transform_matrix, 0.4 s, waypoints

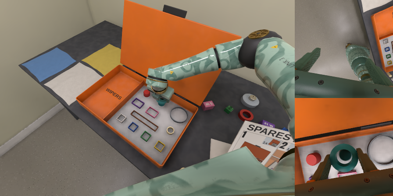R 482 -211 61, 21 -25 -95, -78 -63 -1, 60. L 438 364 401, 0 0 -100, 0 -100 0, 110. Base. Head -17 54. Camera 118 -21 617, 56 -17 -81, -29 -96 0
right matrix: 0.590 -0.780 0.209 0.482 -0.739 -0.626 -0.251 -0.211 0.326 -0.007 -0.945 0.061; gripper: 0.060
left matrix: 1.000 0.001 -0.001 0.438 0.001 -1.000 0.000 0.364 -0.001 0.000 -1.000 0.401; gripper: 0.110
base: 0.000 0.000 0.000
head: -0.299 0.950

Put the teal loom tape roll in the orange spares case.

right matrix: 0.590 -0.780 0.209 0.481 -0.739 -0.625 -0.251 -0.212 0.326 -0.007 -0.945 0.050; gripper: 0.054
left matrix: 1.000 0.001 0.000 0.439 0.001 -1.000 0.000 0.364 0.000 0.000 -1.000 0.401
base: 0.000 0.000 0.001
head: -0.296 0.950
